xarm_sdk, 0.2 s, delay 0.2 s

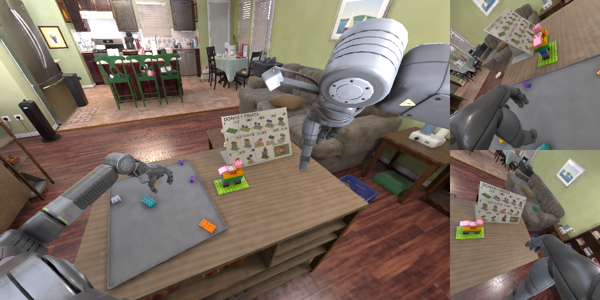R 437 7 427, 0 0 -100, 100 0 0, 96, tips 15 -12 123, 21 106 124, 4 106 125, -13 107 122, -28 104 102. L 409 504 98, 1 -1 -100, -98 21 -1, 53, tips 15 -12 124, 24 -81 125, 7 -81 125, -10 -40 66, -21 -39 60. Base. Camera 71 41 660, 73 35 -59, 43 -90 0
right.set_servo_cartesian([436.6, 7.1, 427.3, -179.8, 0.1, 90.0])
right.set_gripper_position(850)
right.move_thumb(14.9, -12.0, 123.1)
right.move_index(21.1, 105.6, 124.2)
right.move_middle(3.9, 106.3, 125.3)
right.move_ring(-12.5, 106.7, 121.6)
right.move_little(-28.1, 104.3, 102.2)
left.set_servo_cartesian([408.8, 503.6, 98.0, -179.4, -0.2, -102.2])
left.set_gripper_position(473)
left.move_thumb(15.0, -12.2, 124.0)
left.move_index(23.8, -80.6, 125.4)
left.move_middle(6.6, -80.6, 125.2)
left.move_ring(-9.6, -39.9, 65.8)
left.move_little(-21.0, -38.8, 59.7)
base.move(0.0, 0.0, 0.0)

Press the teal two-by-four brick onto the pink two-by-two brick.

right.set_servo_cartesian([436.0, 7.2, 427.5, -179.9, 0.1, 89.9])
left.set_servo_cartesian([357.6, 556.8, 58.3, -179.9, -0.1, -96.5])
left.set_gripper_position(469)
left.move_thumb(15.1, -12.0, 124.0)
left.move_index(23.7, -80.3, 125.3)
left.move_middle(6.6, -80.3, 125.1)
left.move_ring(-9.7, -39.9, 65.7)
left.move_little(-20.8, -38.8, 59.7)
base.move(-0.1, 0.0, 0.0)
